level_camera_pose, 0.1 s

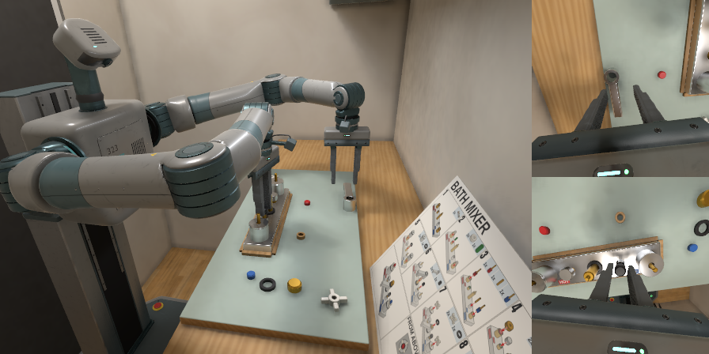R -30 454 778, 0 100 0, -49 0 -87, 30. L 223 443 911, 0 100 0, -99 0 15, 55. Base. Camera 556, -2 42 91, 100 5 0
R493613444500600500451500413030 L556611478500600500401500515055 B500500500

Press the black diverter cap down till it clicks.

R493610445
